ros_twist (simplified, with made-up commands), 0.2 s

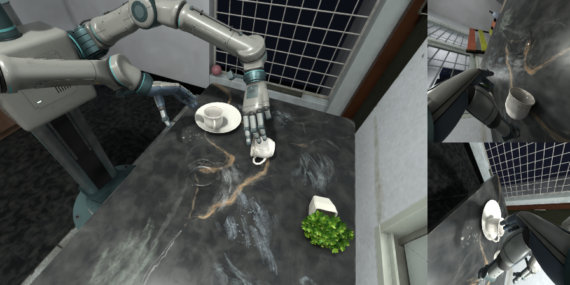R 491 199 109, 63 0 -78, -4 100 -3, 93, tips 18 -12 122, 21 107 118, 4 105 123, -13 105 119, -28 102 98. L 736 286 113, 45 11 -89, -23 97 0, 93, tips 19 12 121, 24 -127 106, 4 -104 123, -12 -98 120, -16 -29 82. Camera 875 -177 546, -37 56 -74, 83 56 1

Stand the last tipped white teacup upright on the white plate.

right_twist: {linear: {x: -0.003, y: -0.099, z: 0.020}, angular: {x: 0.03, y: 0.31, z: 0.01}}
right_gripper: {position: 0.093}
right_thumb: {thumb_x: 0.000, thumb_y: 0.000, thumb_z: 0.000}
right_index: {index_x: 0.000, index_y: 0.000, index_z: 0.000}
right_middle: {middle_x: 0.000, middle_y: 0.000, middle_z: 0.000}
right_ring: {ring_x: 0.000, ring_y: 0.000, ring_z: 0.000}
right_little: {little_x: 0.000, little_y: 0.000, little_z: 0.000}
left_twist: {linear: {x: 0.013, y: -0.025, z: -0.018}, angular: {x: 0.05, y: -0.02, z: 0.00}}
left_gripper: {position: 0.093}
left_thumb: {thumb_x: 0.000, thumb_y: 0.000, thumb_z: 0.000}
left_index: {index_x: 0.000, index_y: 0.000, index_z: 0.000}
left_middle: {middle_x: 0.000, middle_y: 0.000, middle_z: 0.000}
left_ring: {ring_x: 0.000, ring_y: 0.000, ring_z: 0.000}
left_little: {little_x: -0.001, little_y: 0.004, little_z: -0.017}
